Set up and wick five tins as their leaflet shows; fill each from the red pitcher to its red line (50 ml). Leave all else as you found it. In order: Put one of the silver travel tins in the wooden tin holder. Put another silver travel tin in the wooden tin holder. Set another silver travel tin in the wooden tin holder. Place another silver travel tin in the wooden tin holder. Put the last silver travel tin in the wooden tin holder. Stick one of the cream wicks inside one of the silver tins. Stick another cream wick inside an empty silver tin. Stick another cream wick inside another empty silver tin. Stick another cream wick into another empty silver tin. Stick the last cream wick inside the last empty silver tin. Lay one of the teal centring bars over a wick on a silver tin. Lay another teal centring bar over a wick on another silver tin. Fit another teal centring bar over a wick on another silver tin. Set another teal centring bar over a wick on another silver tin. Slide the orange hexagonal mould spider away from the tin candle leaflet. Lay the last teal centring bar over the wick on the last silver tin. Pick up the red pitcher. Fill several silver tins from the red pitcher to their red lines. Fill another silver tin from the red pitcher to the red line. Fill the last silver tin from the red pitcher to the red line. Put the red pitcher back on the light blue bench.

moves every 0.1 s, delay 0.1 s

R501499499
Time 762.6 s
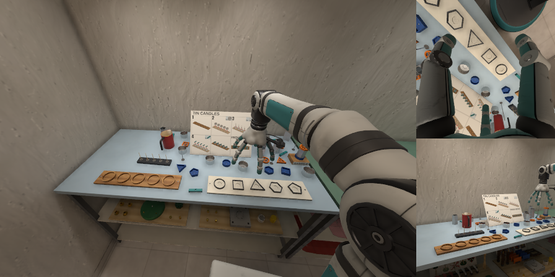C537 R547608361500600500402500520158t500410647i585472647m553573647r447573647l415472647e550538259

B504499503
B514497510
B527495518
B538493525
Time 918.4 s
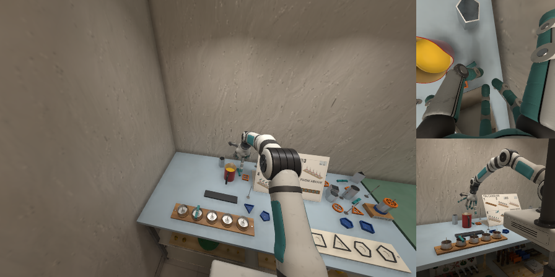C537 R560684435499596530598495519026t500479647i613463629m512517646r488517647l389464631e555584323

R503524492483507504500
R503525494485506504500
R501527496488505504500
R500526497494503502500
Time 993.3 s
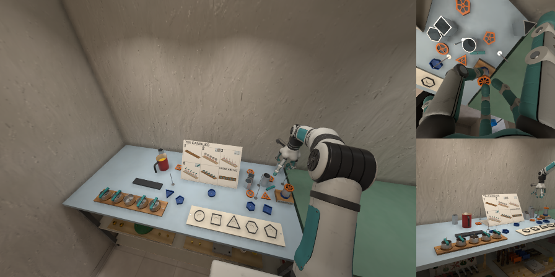C537 R617660394503600505585500447025t500479646i612464630m512516646r488516646l387464629e576563303

R498522496501518502500
R497522498500518503500
R497523499499519503500
R497523499498519502500
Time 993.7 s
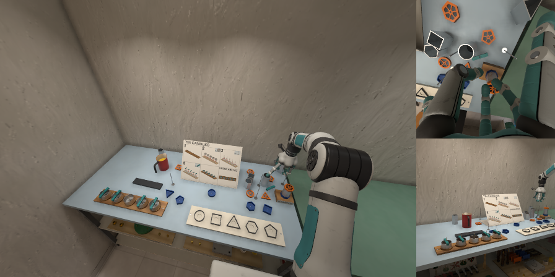C537 R615672393501600505563504423025t500479646i612464630m512516646r488516646l387464629e577565305

R497521499498517501500
R497519499499515501500
R497517499499512501500
R497514499499509500500
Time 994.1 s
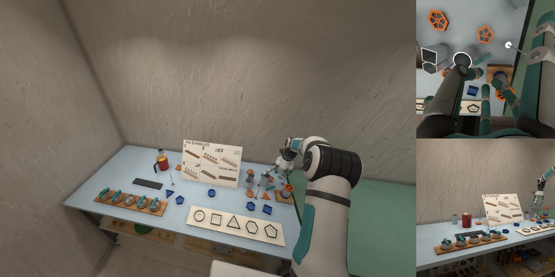C537 R614682393499600503542503409025t500479646i612464630m512516646r488516646l387464629e578570308

R498511499500505500500
R499507498
R500503498500500500500
hold
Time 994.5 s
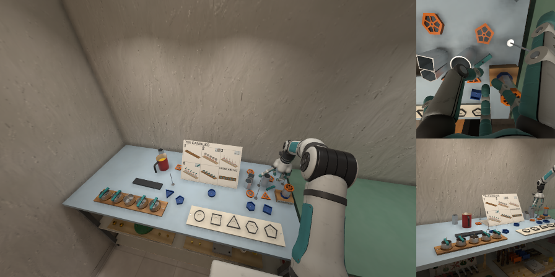C537 R613686393499600502536502407025t500479646i612464630m512516646r488516646l387464629e579572310

hold
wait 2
R501504500
R501510500501500501500
R501515500
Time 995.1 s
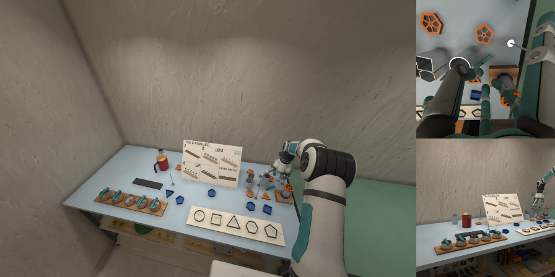C537 R613688393499600502536502407025t500479646i612464630m512516646r488516646l387464629e579573311

R501518500
R500519499
R500520498
R500519499
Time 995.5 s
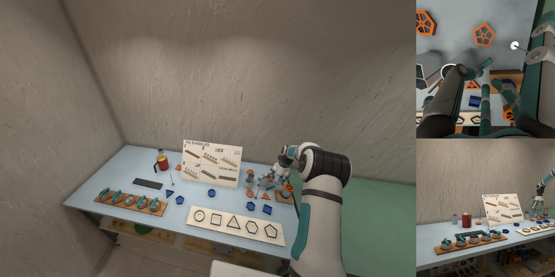C537 R613696393499600502536503407025t500479646i612464630m512516646r488516646l387464629e580577313

R500519499
R500519499
R500519499
R500519499
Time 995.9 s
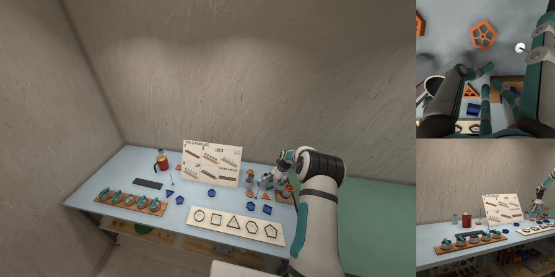C537 R613705393499600502536503407025t500479646i612464630m512516646r488516646l387464629e581582316

R500518499
R500515499
R500512499
R500508499
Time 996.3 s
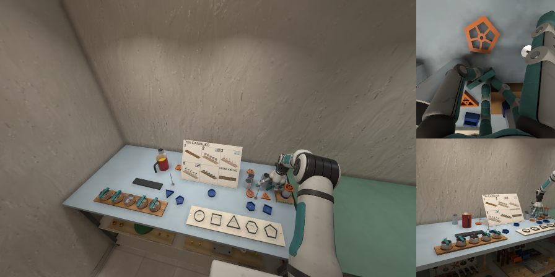C537 R613713393499600502536503407025t500479646i612464630m512516646r488516646l387464629e582586318

R500505499
hold
R500500499
hold
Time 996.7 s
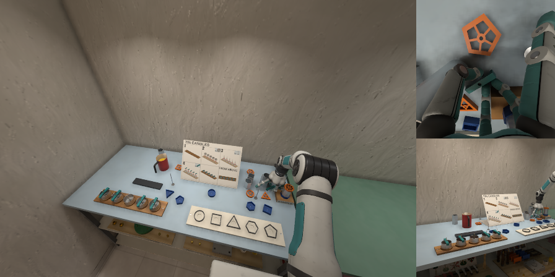C537 R613715393499600502536503407025t500479646i612464630m512516646r488516646l387464629e583588319

hold
Rt500503500i501500499m498497500r502497500
Rt500505500m497496500r503496500
Rt500505500m497496500
Rt500505500i502499498m497496500r503496500
Rt500505500m497496500r503496500
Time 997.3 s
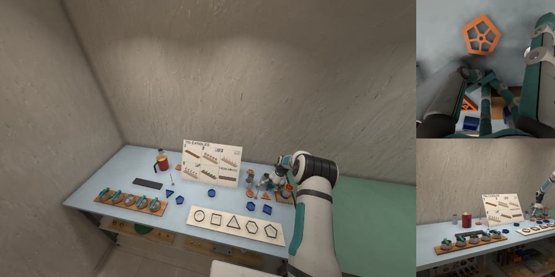C537 R613715393499600503536503407017t500484647i611464631m509513647r491513647l387464629e583588319

Rt500501499m499499499r501499499
Rt500504497i500500499m498497497r502497497l502501502
Rt500507495i497501503m496494496r503494496l506502505
R500497499t500509495i494502505m496494496r504494496
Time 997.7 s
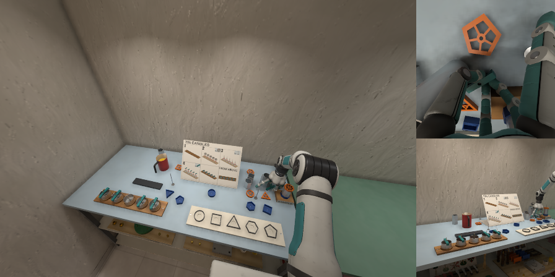C537 R613715393499600503536503407014t500485646i610464632m508512646r492512646l388464630e583588319

R500494499i494502505l506502505
R500490499i494502505l506502505
R500487499i494502505r503494497l506502505
R500482499l506502504
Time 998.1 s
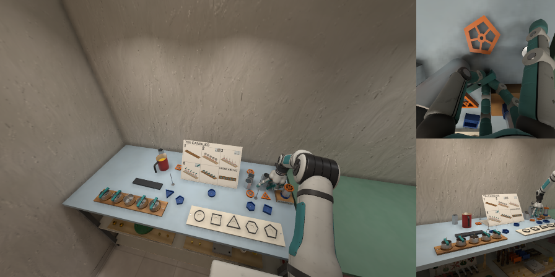C537 R613712393499600503536503407012t500486646i603466637m508511646r492512646l396466636e582587318

R500477499m498494497l507502504
R500474499l507502504
R500472499l507502504
R500471499l507502504
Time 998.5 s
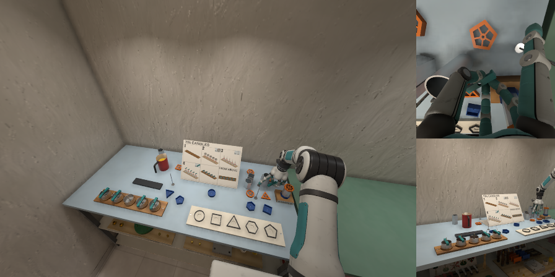C537 R613704393499600503536503407012t500486646i600468640m508511646r492512646l403469641e581581315

R500470499
R501470499
R501471499l503501501
R500471498500499500500
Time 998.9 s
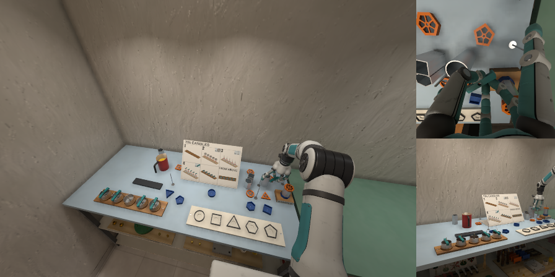C537 R614690393499600503536503407012t500486646i600468640m508511646r492512646l409471644e580575312

R498470498500497500500
R488473492500494500500
R472479484500490500500
R460487477500488500500
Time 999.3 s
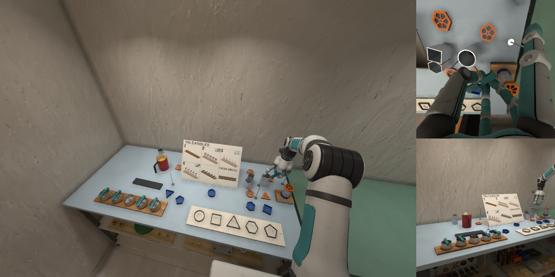C537 R610678391499600503542503409012t500486646i600468640m508511646r492512646l412471645e577568307

R456495474500487501500
R456500474499487501500
R457501474499487500500
R456501474500487500500
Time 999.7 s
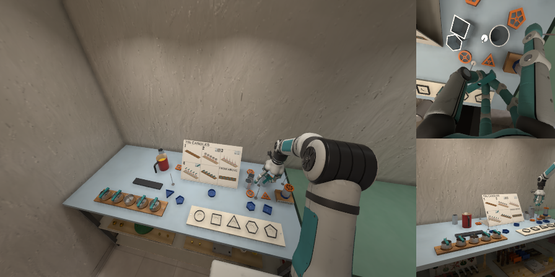C537 R593676382498600502557503418012t500486646i600468640m508511646r492512646l412471645e568557299

R456501474500487501500
R457502474500487501500m498494497r502493497
R457502474500487500500
R456502474500487500500
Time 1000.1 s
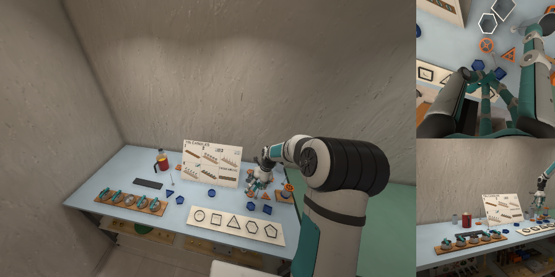C537 R571678370498600502574503433012t500486646i600468640m508511646r492511646l412471645e560550292

R456501475499487501500
R457501475499487501500
R458502474500487501500
R457502473500487501500
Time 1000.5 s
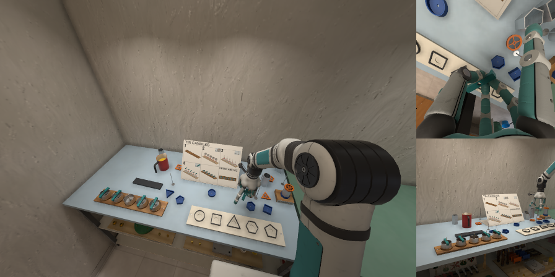C537 R552679359498600501586503449012t500486646i600468640m508511646r492511646l412471645e552546285

R457501474500487501500
R459502475500487500500
R461504477500488500500
R467507480500490501500
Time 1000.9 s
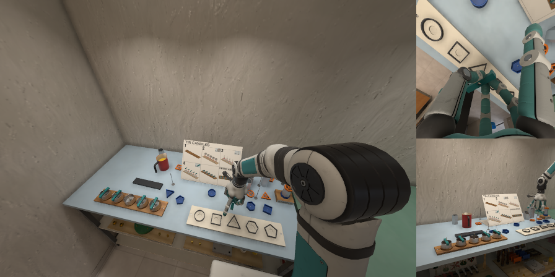C537 R533680348498600501595502468012t500486646i600468640m508511646r492511646l412471645e546543279

R476509484499492501500
R486509490499494501500
R494508496500496501500
R499505499
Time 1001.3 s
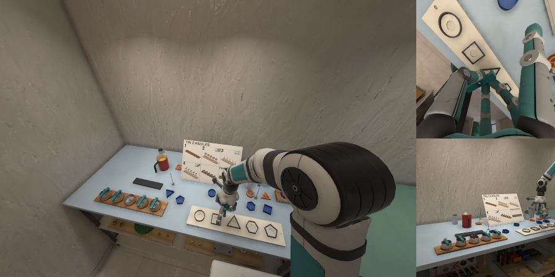C537 R523683343497600500597503478012t500486646i600468640m508511646r492511646l412471645e542544278

R501502499
Rm499494497r502493496
hold
hold
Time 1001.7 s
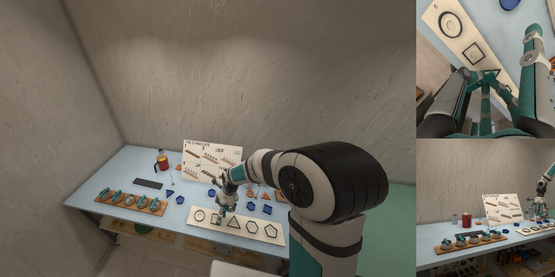C537 R523685343497600500598503479012t500486646i600468640m508511646r492511646l412471645e542544280

B500502500
B500506500
B500511500
B500517500
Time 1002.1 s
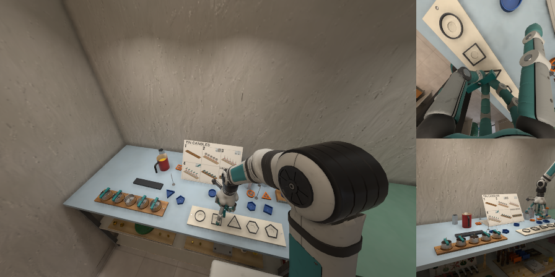C537 R523685343497600500598503479012t500486646i600468640m508511646r492511646l412471645e542544280

B500523500
B500529500
B500534500
B500539499
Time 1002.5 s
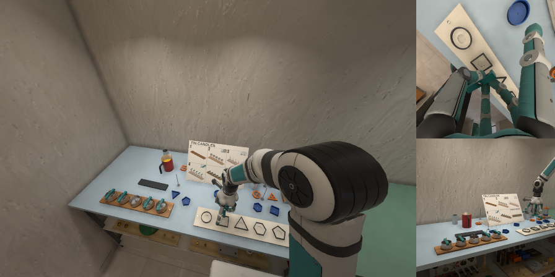C537 R523685343497600500598503479012t500486646i600468640m508511646r492511646l412471645e543544279

B499544499
B499548500
B500552500
B500555500
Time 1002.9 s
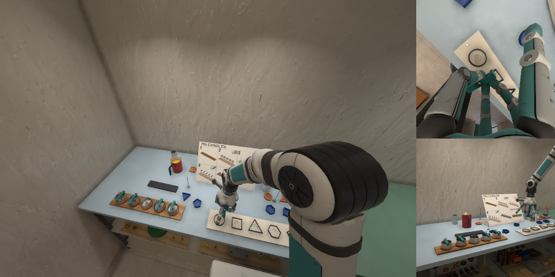C537 R523685343497600500598503479012t500486646i600468640m508511646r492511646l412471645e544544279

B500557499
B500560499
B500562500
B499563500
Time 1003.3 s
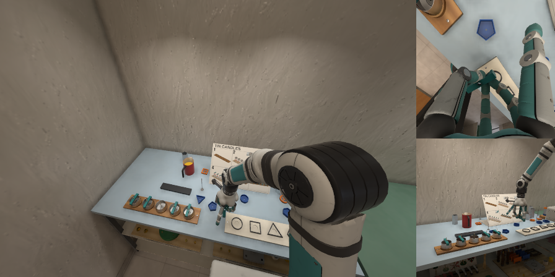C537 R523685343497600500598503479012t500486646i600468640m508511646r492511646l412471645e545544279

B499563499
B500564499
B500564500
B500562500
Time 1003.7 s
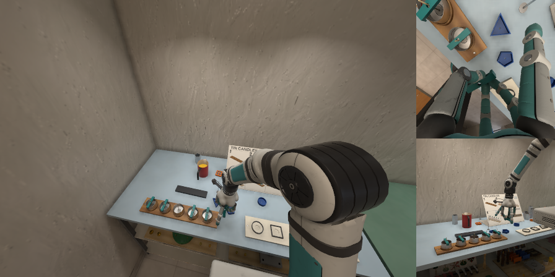C537 R523685343497600500598503479012t500486646i600468640m508511646r492511646l412471645e545544279

Rm500494498r502494497 B499560500
B499558500
B500556499
B500553499
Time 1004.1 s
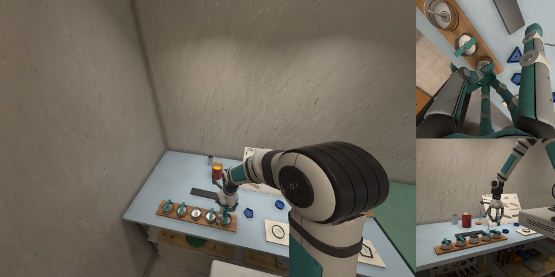C537 R523685343497600500598503479012t500486646i600468640m509511646r492511646l412471645e545544279

B500549500
B500545500
B500541500
B499536500
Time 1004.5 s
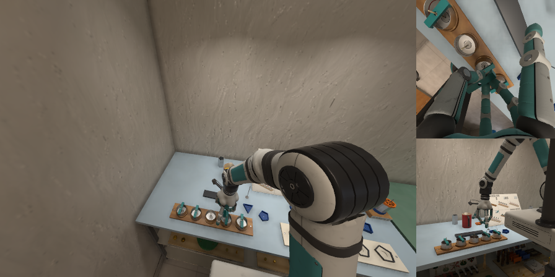C537 R523685343497600500598503479012t500486646i600468640m509511646r492511646l412471645e545544279

B499530500
B500525499
B500520499
B500514500
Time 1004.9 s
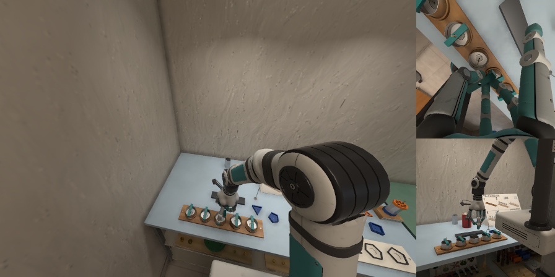C537 R523685343497600500598503479012t500486646i600468640m509511646r492511646l412471645e543544279

B500507500
hold
Rm498494497
hold
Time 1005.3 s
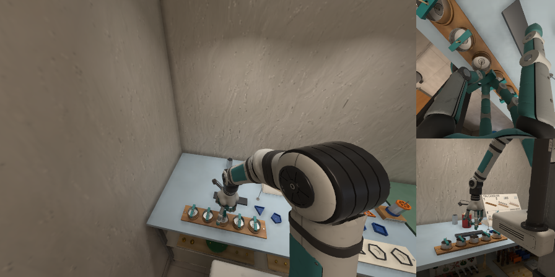C537 R524685343497600500598503479012t500486646i600468640m509511646r492511646l412471645e543544279

hold
R499505499500500499500
R500510498500501499500
R500511498500501499500
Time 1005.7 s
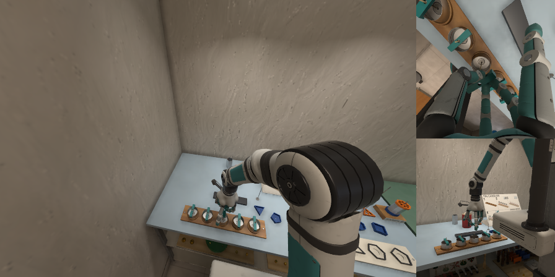C537 R523687343498600500598502479012t500486646i600468640m509511646r492511646l412471645e541544280

R500511498500501498500
R499511499500501498500
R499511499500500498500
R500509498
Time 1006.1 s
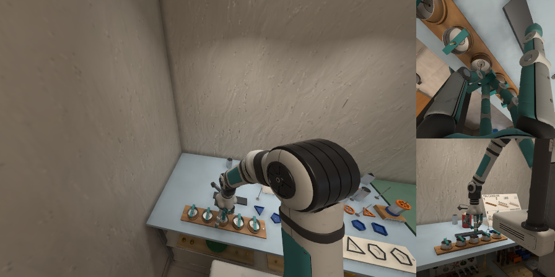C537 R522691343500600500597500477012t500486646i600468640m509511646r492511646l412471645e540547285

R500507498500501499500
R501506499
R501505499
R501506499
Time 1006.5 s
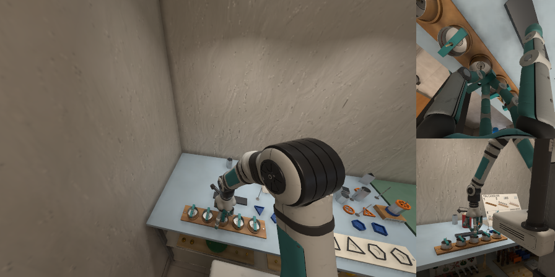C537 R522696342502600499597498477012t500486646i600468640m509511646r492511646l412471645e538548288

R500507499
R500508499
R500509499
R501508499
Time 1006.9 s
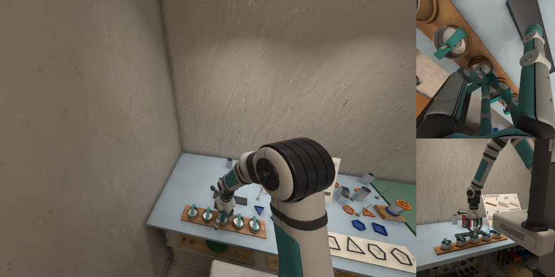C537 R522699342502600499597498477012t500486646i600468640m509511646r492511646l412471645e537550290

R501507499
R501505499
R500503499
R500502499t501509495r500493497
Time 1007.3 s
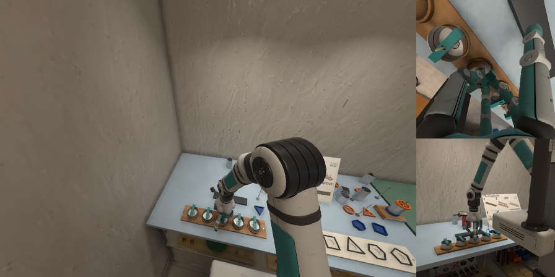C537 R522703342502600499597498477012t500486646i600468640m509511646r492511646l412471645e536552293

R501501499
hold
hold
hold
Rt500504498m499497499r501497499
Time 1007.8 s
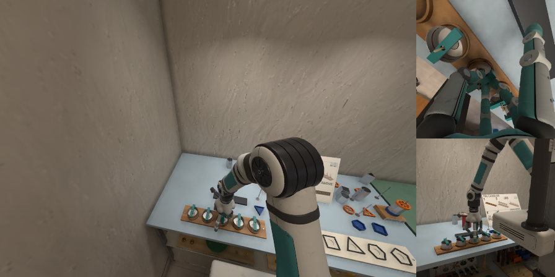C537 R522703342502600499597498477012t500486646i600468640m508511646r491511646l412471645e536552294

Rt500499500m500499500r501500500
Rm501500500r500501500
Rm501501500r499500500
Rt500500499r499501500
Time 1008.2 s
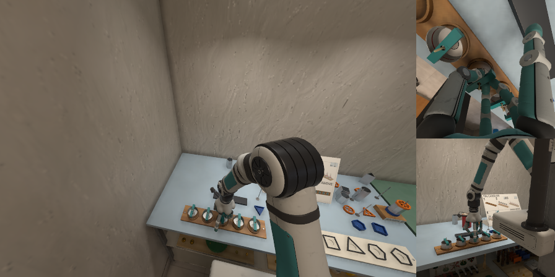C537 R522703342502600499597498477014t500484647i600468640m508511646r492512646l412471645e536552293

Rt500499500i501500499m501502500r498501500l498499499
Rt500498500m502503500r498502500
hold
Ri504498497l493498497
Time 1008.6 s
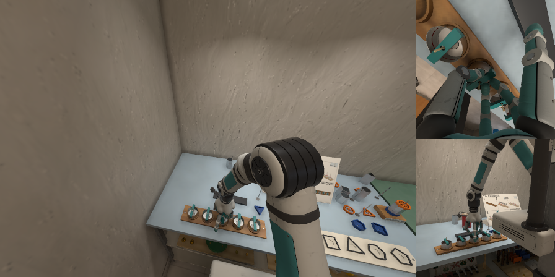C537 R522703342502600499597498477019t500482646i600468640m510514646r490514646l410471644e536552294

Ri508497494m501501500r499501500l488496493
Rt500499500i509497493l487496492
Ri508498493r500501500l487496491
Rr500501500l490497492
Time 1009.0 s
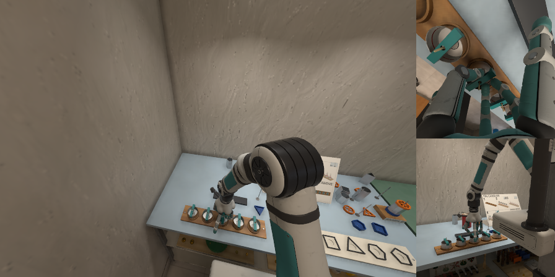C537 R522703342502600499597498477021t500481646i608465633m511515646r489515646l398467638e536552294

Ri503499497l492497493
Ri504499496
R500498499l497499497
R500493499l498500499e499494501
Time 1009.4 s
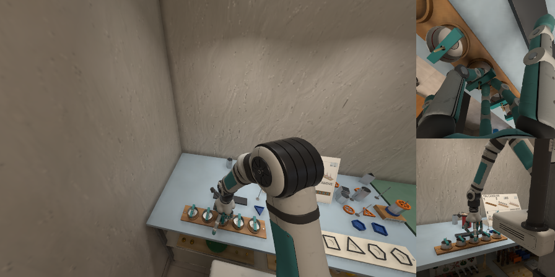C537 R522703342502600499597498477022t500481646i609465632m511515646r489515646l389464630e536552294

R501486499e500487501
R501480499e500482501
R501476498e500478498
R501473498e501476496
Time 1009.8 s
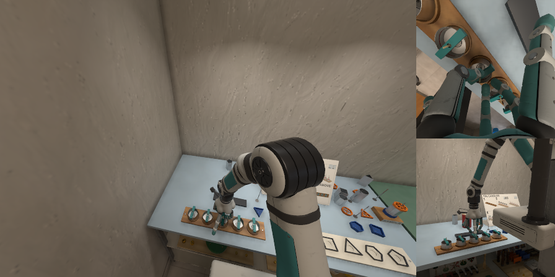C537 R522703342502600499597498477022t500481646i610465632m511515646r489515646l387464629e536553293

R501476499e500478498
R501478499e500480501
R500479499e499480502
R500478499e500479501
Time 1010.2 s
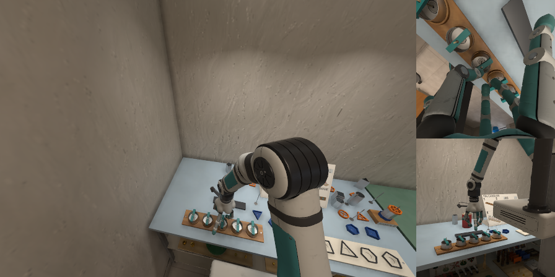C537 R522702342502600499597498477022t500481646i610465632m511515646r489515646l387464629e537553292

R501478499e500480501
R501478499e500480500
R501480499e500481501
R501480499e499481501
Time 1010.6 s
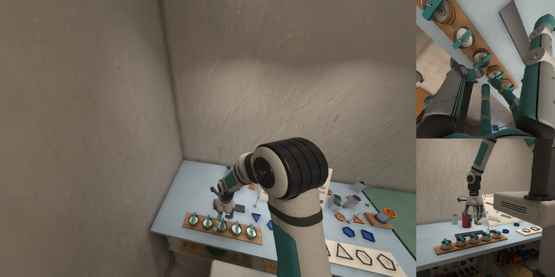C537 R522702342502600499597498477022t500481646i610465632m511515646r489515646l387464629e537551292

R501480499e500480501
R501480499e499481502
R501484499e498483505
R501491499e498489505
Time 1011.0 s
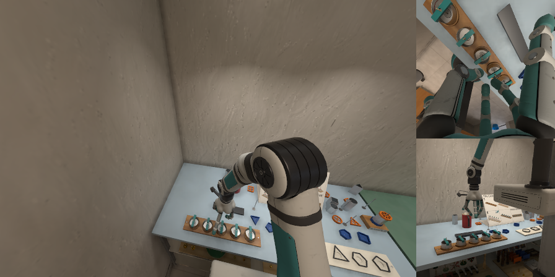C537 R522702342502600500597498477022t500481646i610465632m511515646r489515646l387464629e537553293

hold
hold
hold
hold
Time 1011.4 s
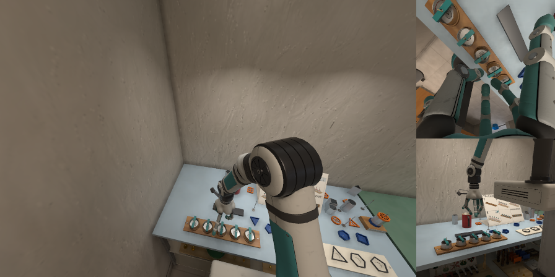C537 R522704342502600499597498477022t500481646i610465632m511515646r489515646l387464629e536553294

hold
R502499502499496500500t500497500m502503500r498503500
R504500506498492501500t500493500m504506500r496506500
R506501511497489501500t500490500m506508500r494508500
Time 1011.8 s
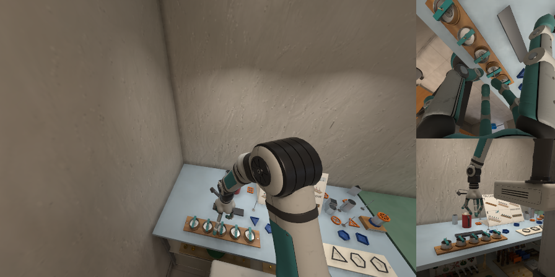C537 R522704343502600499598498479023t500480646i610465632m511516646r489516646l387464629e536553294

R508501515496486500500t500489500m507509500r493509500
R508502516496484500500t500489500m507510500r493510500
R509502517496483500500t500489500m507510500r493510500
R509502517496482500500t500489500m507510500r493510500
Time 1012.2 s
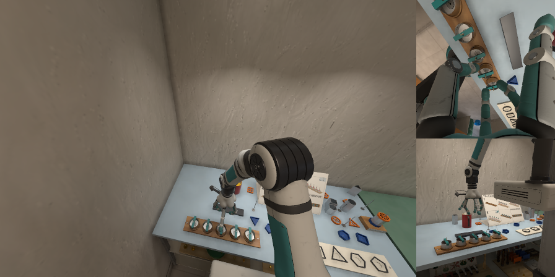C537 R525705349502600494600498499048t500467646i610465632m519525646r481526646l387464629e538556299

R509502517495482500500t500489500m507510500r493509500
R509502517495482499500t500489500m507510500r493509500
R508502517496482499500t500489500m507510500r493509500
R508502517497483499500t500489500m507509500r493510500
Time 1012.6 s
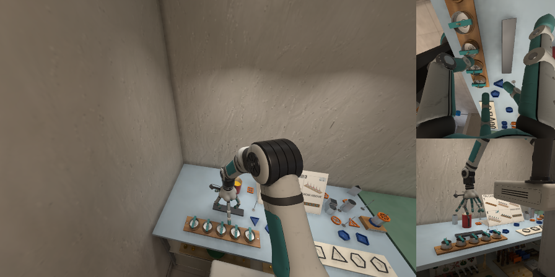C537 R529706357505599487596499527077t500453646i610465632m527537646r473537646l387464629e538562306

R509502517496483498500t500490500m506508500r494509500
R509501517496483498500t500494500
R508502517497482498500
R508502517497482497500
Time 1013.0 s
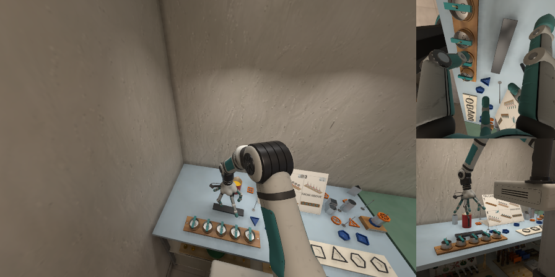C537 R532707365511598483586499552101t500441647i610465632m534547646r466547646l387464629e538568311

R508502517497483497500
R508502517497483497500i504498496
R508502517497482496500
R508502517497482496500
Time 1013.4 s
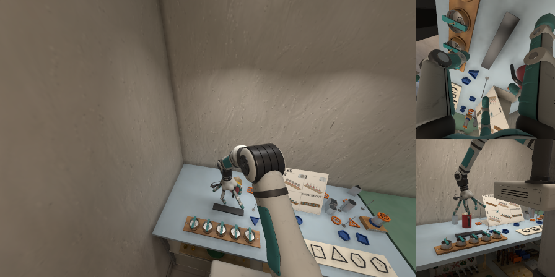C537 R537709374521596482566500575103t500440647i611464631m535548646r465548646l387464629e537574316

R508502516498483496500
R508502516498483496500
R508502516498482496500
R508502517499482496500
